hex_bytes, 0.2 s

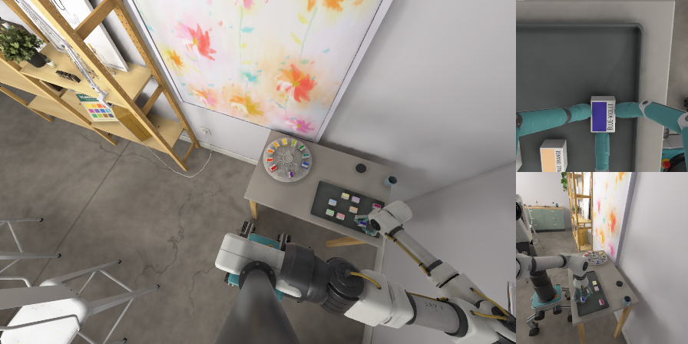R 526 1101 146, 0 100 0, -77 0 -63, 25, tips 0 -18 199, 17 11 199, -16 9 199. Base. Camera 1128, -1 93 36, 100 1 0

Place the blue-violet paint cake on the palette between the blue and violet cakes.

78980E71F7FA800838F0C8007E880D82480C80D7E780B80C800800800
